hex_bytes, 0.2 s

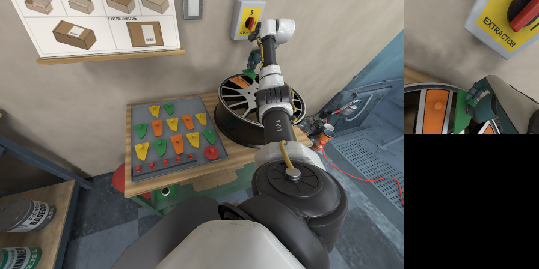R 287 353 730, -1 100 -1, -9 1 100, 9, tips 15 34 124, 24 58 125, 6 58 125, -9 40 62, -20 38 55. Base. Head -40 49. Camera 1371, 4 80 60, 100 -5 0

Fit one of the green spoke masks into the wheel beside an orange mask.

7F980689C800800800FFF800800800800800800800800800800800800800800800800800800800800
